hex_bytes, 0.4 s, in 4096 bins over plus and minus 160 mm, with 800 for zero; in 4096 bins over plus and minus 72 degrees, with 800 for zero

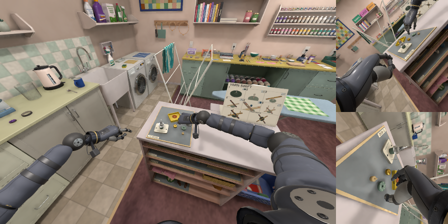R 113 574 547, 16 86 48, -95 -1 32, 30, tips 14 16 125, 15 78 126, 6 44 74, -10 40 66, -21 39 59. L -266 530 393, 22 94 27, -57 35 -74, 0, tips 33 -78 95, 29 -109 121, 6 -40 64, -9 -37 59, -22 -37 54. Base. Head -17 40. Camera 629, 0 64 77, 100 0 0

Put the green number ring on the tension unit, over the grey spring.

8A57FB90F800800800AED800800800800800800800800800800800800800800800800800800800800800FFF800800800800800800800800800800800800800800800800800800800800
